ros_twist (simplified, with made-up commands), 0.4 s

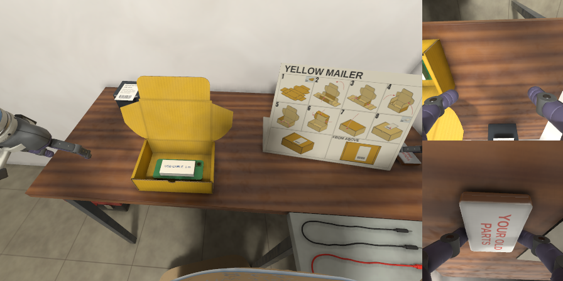R 354 -767 877, 53 -10 -84, 19 98 1, 52, tips 0 -34 146, 0 34 146. L 423 278 1039, 32 -9 -94, 25 97 -1, 80, tips 0 49 146, 0 -48 147. Base. Camera 94 -17 1405, 63 -12 -76, -19 -98 0

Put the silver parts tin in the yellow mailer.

right_twist: {linear: {x: 0.038, y: -0.077, z: 0.166}, angular: {x: -0.16, y: -0.35, z: 0.00}}
right_gripper: {position: 0.036}
right_thumb: {thumb_x: 0.000, thumb_y: 0.000, thumb_z: 0.000}
right_index: {index_x: 0.000, index_y: 0.000, index_z: 0.000}
left_twist: {linear: {x: 0.000, y: 0.000, z: 0.000}, angular: {x: 0.00, y: 0.00, z: 0.00}}
left_gripper: {position: 0.080}
left_thumb: {thumb_x: 0.000, thumb_y: 0.000, thumb_z: 0.000}
left_index: {index_x: 0.000, index_y: 0.000, index_z: 0.000}
cmd_vel: {linear: {x: 0.000, y: 0.000}, angular: {z: 0.000}}
